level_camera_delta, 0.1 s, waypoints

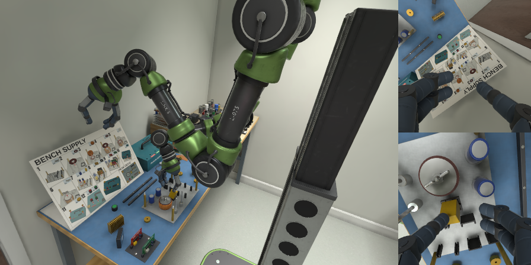R -75 685 776, -4 100 4, -81 -6 58, 41, tips 0 -30 149, 12 28 147, -12 28 146. L -291 315 629, -35 93 13, -89 -29 -36, 31, tips 0 25 145, 12 -23 146, -12 -23 146. Base. Camera 1556, 4 46 89, 100 -9 0

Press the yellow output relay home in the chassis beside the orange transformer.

R517516487501491501503t500498498i500500500m500500500 L503499499500500500499t500500500i500500500m500500501 B500499500
